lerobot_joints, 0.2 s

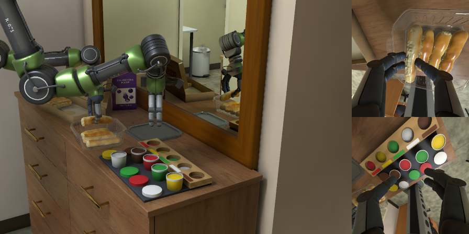R joints 38 12 101 42 -108 105, 475 -440 1098, 0 0 -100, -61 -79 0, 58, tips 0 -38 145, 12 37 146, -12 37 146. L joints -31 14 80 27 -86 106, 480 -44 980, 6 19 -98, -25 -95 -20, 16, tips 0 16 145, 12 -17 146, -12 -17 146. Torso joints 840. Base. Camera -336 -1530 1588, 60 73 -34, 78 -63 2
{"right_j1.pos": 38.1, "right_j2.pos": 11.9, "right_j3.pos": 101.3, "right_j4.pos": 42.4, "right_j5.pos": -107.9, "right_j6.pos": 104.9, "right_grip.pos": 46, "right_thumb_x.pos": 0.0, "right_thumb_y.pos": -38.0, "right_thumb_z.pos": 145.3, "right_index_x.pos": 11.5, "right_index_y.pos": 36.6, "right_index_z.pos": 146.3, "right_middle_x.pos": -11.5, "right_middle_y.pos": 36.6, "right_middle_z.pos": 146.3, "left_j1.pos": -30.8, "left_j2.pos": 13.7, "left_j3.pos": 80.5, "left_j4.pos": 27.2, "left_j5.pos": -86.0, "left_j6.pos": 105.7, "left_grip.pos": 13, "left_thumb_x.pos": 0.0, "left_thumb_y.pos": 16.5, "left_thumb_z.pos": 145.2, "left_index_x.pos": 11.5, "left_index_y.pos": -16.9, "left_index_z.pos": 146.3, "left_middle_x.pos": -11.5, "left_middle_y.pos": -16.6, "left_middle_z.pos": 146.4, "t1.pos": 840.0, "forward.pos": 0.0, "left.pos": 0.0, "turn_left.pos": 0.0}

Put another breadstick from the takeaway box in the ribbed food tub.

{"right_j1.pos": 38.2, "right_j2.pos": 11.9, "right_j3.pos": 101.2, "right_j4.pos": 42.4, "right_j5.pos": -107.9, "right_j6.pos": 104.8, "right_grip.pos": 46, "right_thumb_x.pos": 0.0, "right_thumb_y.pos": -38.3, "right_thumb_z.pos": 145.3, "right_index_x.pos": 11.5, "right_index_y.pos": 36.4, "right_index_z.pos": 146.6, "right_middle_x.pos": -11.5, "right_middle_y.pos": 36.4, "right_middle_z.pos": 146.6, "left_j1.pos": -30.5, "left_j2.pos": 13.4, "left_j3.pos": 77.0, "left_j4.pos": 26.1, "left_j5.pos": -83.0, "left_j6.pos": 104.0, "left_grip.pos": 10, "left_thumb_x.pos": 0.0, "left_thumb_y.pos": 15.4, "left_thumb_z.pos": 144.9, "left_index_x.pos": 11.5, "left_index_y.pos": -15.4, "left_index_z.pos": 145.9, "left_middle_x.pos": -11.5, "left_middle_y.pos": -16.0, "left_middle_z.pos": 146.8, "t1.pos": 840.0, "forward.pos": 0.0, "left.pos": 0.1, "turn_left.pos": 0.0}
